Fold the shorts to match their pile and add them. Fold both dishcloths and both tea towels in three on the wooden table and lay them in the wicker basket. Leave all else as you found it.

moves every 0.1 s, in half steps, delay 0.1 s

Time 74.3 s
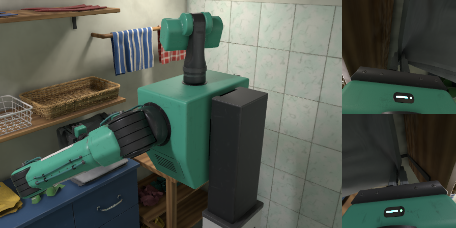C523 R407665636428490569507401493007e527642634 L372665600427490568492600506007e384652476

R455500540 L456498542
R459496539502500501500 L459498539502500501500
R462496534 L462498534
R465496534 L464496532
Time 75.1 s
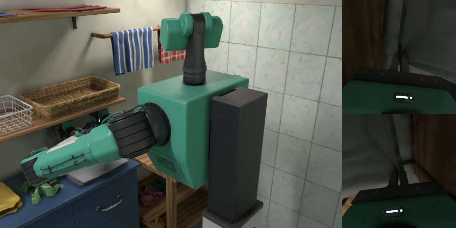C523 R389665653428489569508401493007e514640630 L354665617427489568492599507007e387649490

R477496522 L477496522
R479498519 L479498519
R488496511 L487496510
L499496502
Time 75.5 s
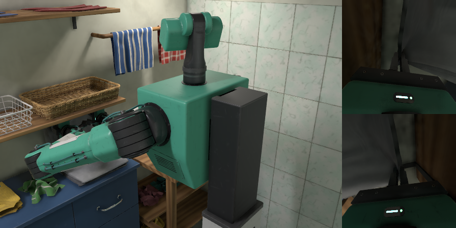C523 R383665659428489569508401493007e511640628 L348666622427489568492599507007e388648494

hold
hold
hold
hold
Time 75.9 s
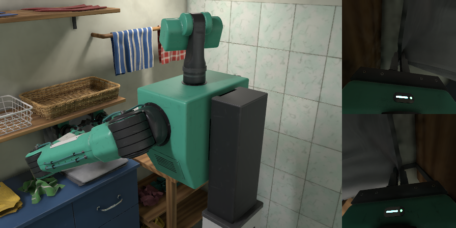C523 R383665659428490569508401493007e511640628 L348665622428490568492599507007e388648494

hold
hold
L503494497
hold
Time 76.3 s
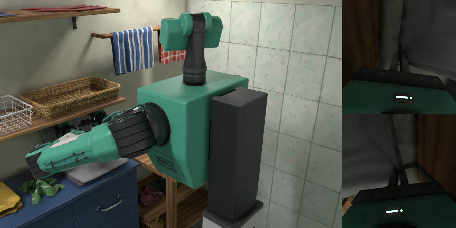C523 R383665659428490569508401493007e511640628 L348665622428490568492599507007e388648494

hold
hold
hold
hold
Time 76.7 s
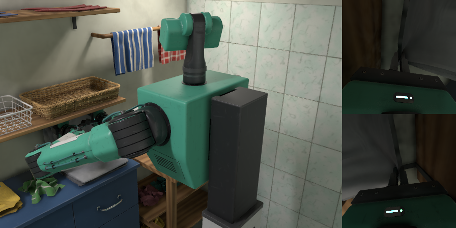C523 R383665659428490569508401493007e511640628 L348665622427490568492599507007e388648494

hold
hold
hold
hold
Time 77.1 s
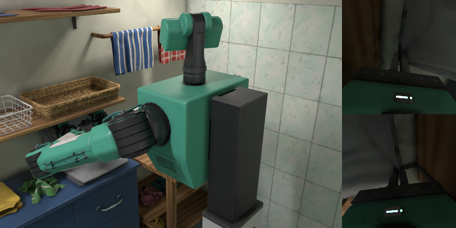C523 R383665659428490569508401493007e511640628 L348665622427490568492599507007e388648494

hold
hold
hold
hold
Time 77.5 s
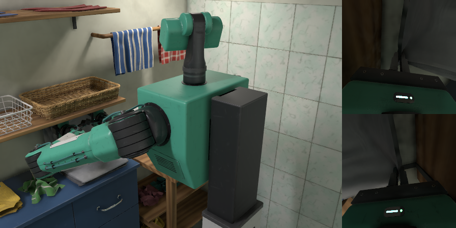C523 R383665659428490569508401493007e511640628 L348665622427490568492599507007e388648494

R513500490500500497500 L513500490500502497500
R524504480 L524502480
R527506476498498499500 L527504473500500497500
R527508476497498497500e515500507 L527508473498500496500
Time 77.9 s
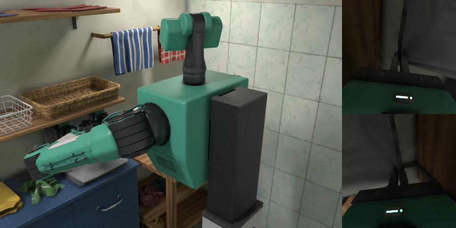C523 R386666656428491568506400494007e514640630 L351666619428491569494600506007e387649490

R527512476497500495500 L527512476495500496500
R527516476497500495500 L527514476495500496500
R529522474495500496500 L527520473495500496500e495504483
R530522473494500495500 L529522474497500495500
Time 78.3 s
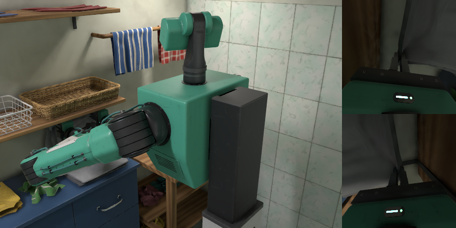C523 R392670651427496568502400497007e519641631 L357669614428496569498600503007e386650485

R530528473495500493500 L529526474495500493500
R529530474497500495500 L530530473494500495500
R530532473495500496500e508510499 L530534473495500496500
R530534473494500495500 L530536473497500495500
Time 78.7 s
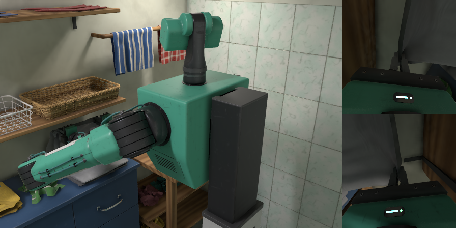C523 R398676645427502568498400501007e523644632 L363676608428502569502600499007e386653481

R530536473495500493500 L530536473495500493500
R529538474495500493500 L527536473494500495500
R529534474497500495500 L527536473494500495500
R529534474495502496500 L529534474495500493500e503510490
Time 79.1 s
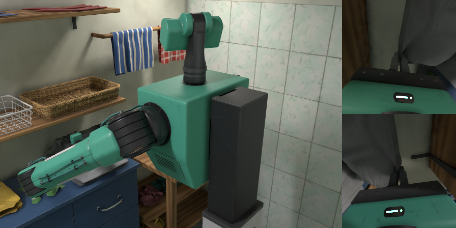C523 R404685639427508568494400505007e526647631 L369685602428508569506600494007e387657477

R529532474494500495500 L529532474497500495500e503508490
R527532476495500493500 L526530475495500496500
R527528476495500493500 L526530475494500495500
R526526477495500493500 L524528476493500492500
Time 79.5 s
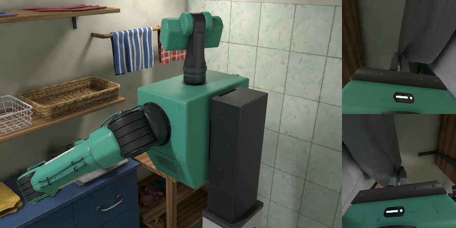C523 R410693634428514568489401509006e529650631 L375692597429514569510599490007e388659473

R523526478494500495500e506506499 L525526479493500492500
R523526478492500494500 L524524480495500493500
R522524479493500492500 L523524478495500493500
R523526478495500493500 L523524478494500495500
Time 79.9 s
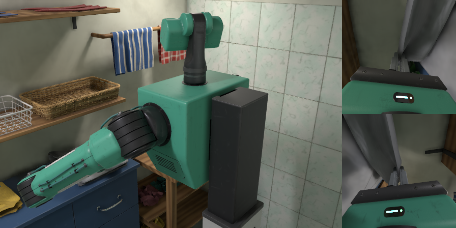C523 R415699629429521567484402514006e531652631 L380699592430521568516598486007e389662470

R525524479495500493500 L523524478492500494500
R525524479493500492500 L523524478493500492500e502504494
R526524477492500494500 L524524476495500493500e502504494
R527524476494500495500 L526526475494500495500
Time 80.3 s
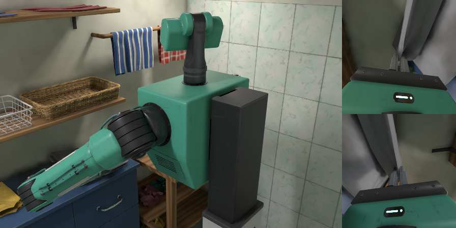C523 R420705624430528566479404519006e534654630 L385704587431528567521596481006e389663468

R527524476495500493500 L529524474492500494500
R529524474495500493500 L529522474493500492500
R528522471495500493500e505506497 L530522473495500493500
R527520473495502493500e504504498 L529522474495500493500
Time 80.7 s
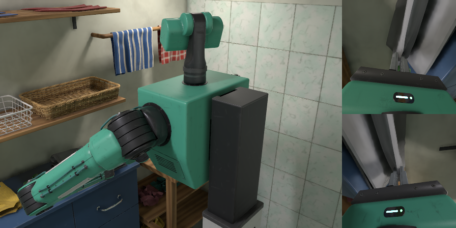C523 R426710619431534564475406523006e536656629 L391710582432535565525594476006e390665465

R519512482495502496500 L517512483
hold
hold
hold
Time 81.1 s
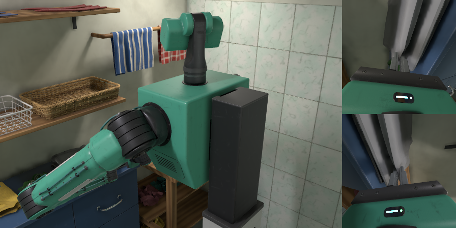C523 R429713616433537564473407526006e537657629 L394712579433537564528593475006e391666464

hold
L503498497
hold
hold
R505504491502500501500 L506504492500500503500
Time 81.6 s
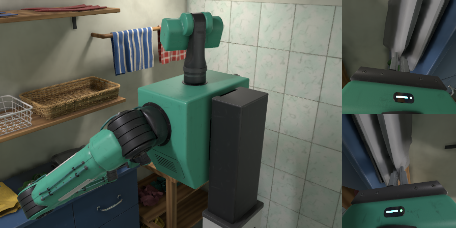C523 R429713616433537564473407526006e537657629 L394712579433537564527593475006e391666464

R508510483503498503500 L511512486
R511512480503498503500 L512514482502498504500
R509508482502500504500 L511510483
R507504488 L509508489
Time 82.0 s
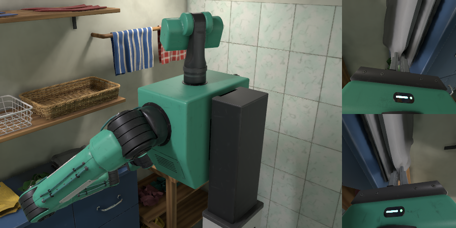C523 R431715613432535564475406524006e537659627 L396715576432535564525594476006e392668462

R504500495502500501500 L504502495502500501500
hold
hold
R501498498
R501496498500500500505 L501496498500500500505
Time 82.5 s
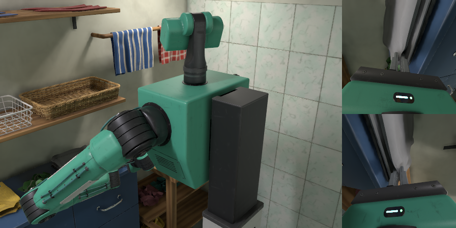C523 R431716612431534564475406523006e537660627 L396716575432534565525594476006e393668462

R501494498502500501500 L500492497502500501500
R501492498503500503514 L500492497503500503511
R501492498502502504500 L500492500503500503500
R503494497502502504500 L503496497500500503500
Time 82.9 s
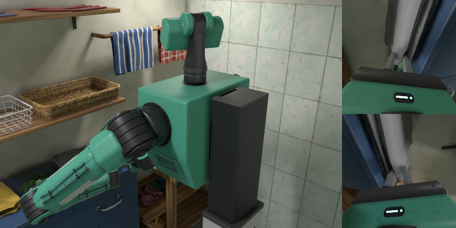C523 R431714612431532565477405522022e537660627 L396714575431532565523595478022e393668461

R507494495 L505496494
R512496489 L510496490500500500503e497498500
R518498484 L518496484e500500497
R522498479500500500504 L525498479e503504493
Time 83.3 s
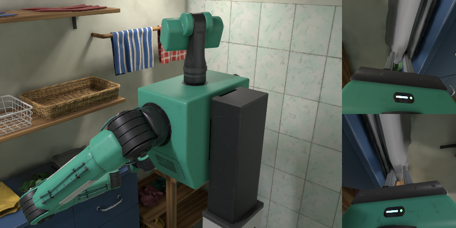C523 R433714610431531565478405522022e538661626 L398714573431531565523595478025e393668461

R526496475 L527498476e505506491
R530494473e507502501 L530494473502500501503e504506488
R535490469e510500500 L534488468e504504485
R541482461500500500504e516504500 L540482463e505504481
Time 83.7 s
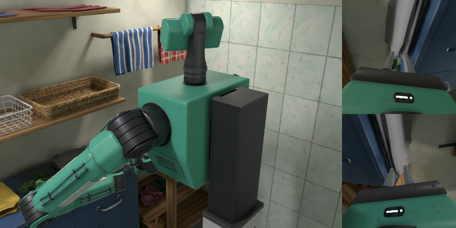C523 R439713604431531565478405522026e541662626 L405713567431531565522595479028e393669457

R549476455e518508499 L548476454e505506478
R542478464e514506499 L541480461
R519490482 L519490482
R504498495 L503496497500500500503
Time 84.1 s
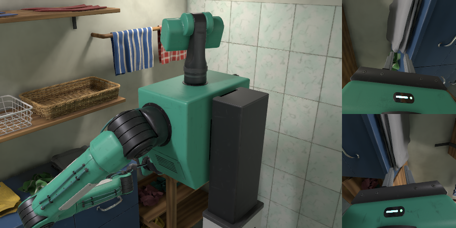C523 R447709597431531565477405522030e544663626 L412709560431531566522595479028e394670454

hold
hold
hold
L503498500500500500503
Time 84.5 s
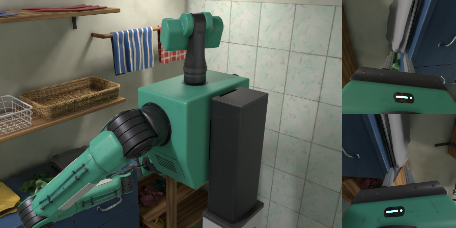C523 R447709597431531565477405522030e544663626 L412709560431531565523595478031e394670454

hold
L501498498
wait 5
L502500501
hold
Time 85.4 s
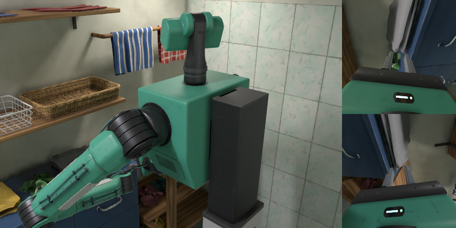C523 R447709597431531565477405522030e544663626 L412709560431531565523595478031e394670454

hold
hold
R497482500492500488500 L499484502490498490500
R493468502482500478500 L496468505481498479497
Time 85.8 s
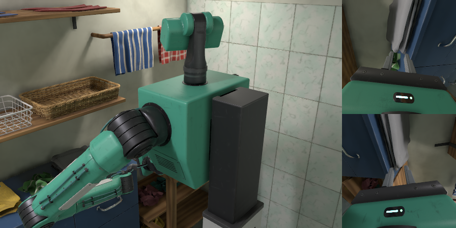C523 R447708597432535565474406524030e544662627 L412708561432535564526594476031e394670454

R493462502478500477500 L498460506479500475500
R495462503478500477500 L498462506477500474500
R495462503477500474500e486458524 L498462506476500476500
R493462502477500474497e480456522 L497462507478500477500
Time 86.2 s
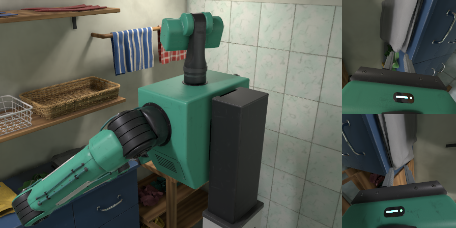C523 R445700598441558556458418540030e542654632 L411700562440558555542581460028e389664457

R493462502478500477500 L498462509479500475500
R493462502478500477500 L499462507477500474500e478464531
R493462502477500474500 L499462504477500474500
R493464502478500477500 L498464506479500478500
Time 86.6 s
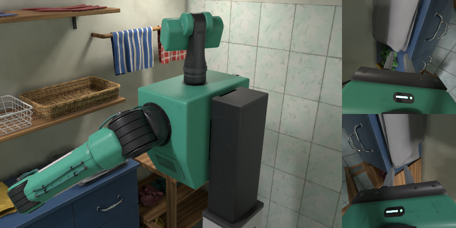C523 R443692599454577545444436552027e538646635 L410692564453577544556564448028e384656463

R496478499486500486500 L500478503487500487500
R501492498
L501498498498500499500
L501498498
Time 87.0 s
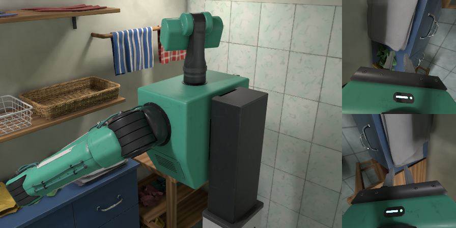C523 R442689599459582540440443556027e536643636 L410689565458582539560557444028e383654466

L501498498
hold
hold
B501503500
B504511500
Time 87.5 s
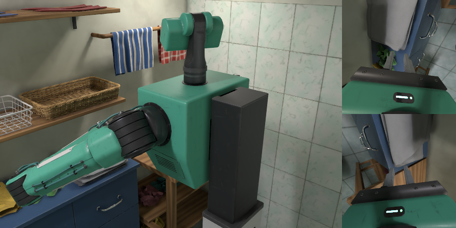C523 R442689599458582540441443556027e536643636 L409689565458582539560557444028e383654466

B508521500
B513532500
B516542501
B519550501
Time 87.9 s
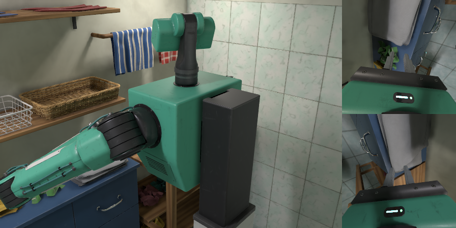C523 R429689593458582539440443556027e523643630 L396689559458582539560557444028e370654459

B521556501
B522559500
B523560500
B523558501
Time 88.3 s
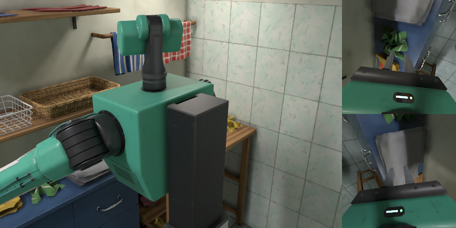C523 R404689581458582540440443556027e498643618 L372689546458582539560557444028e346654447

R501498498 B521555501
B518549501
B516542501
B512532500
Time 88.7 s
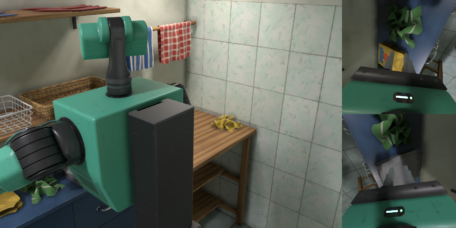C523 R382689570459582540440443556027e477643608 L350689535458582539560557444028e325654437

B508522500
B504510500
hold
hold
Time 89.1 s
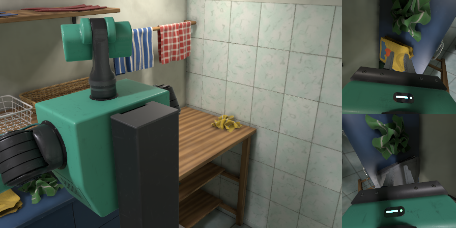C523 R377689568458582540440443556027e471643605 L344689533458582539560557444028e319654434

hold
hold
R495524496493492492500 L506526499495508491500
R494550495486484486500 L517550501490516484500
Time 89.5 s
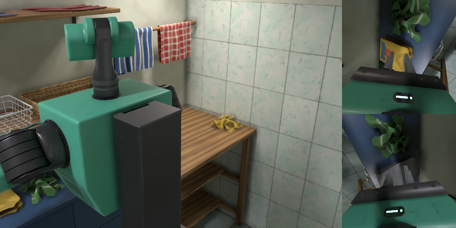C523 R377691568459584537438445556027e472644605 L345691533461584538560554442028e319655434

R494556498483482486500 L520556504487518482500
R493552499483480486500 L517554504487518482500
R493548499483480483500 L513548506488518480500
R491544498483482483500 L511542506488516480500
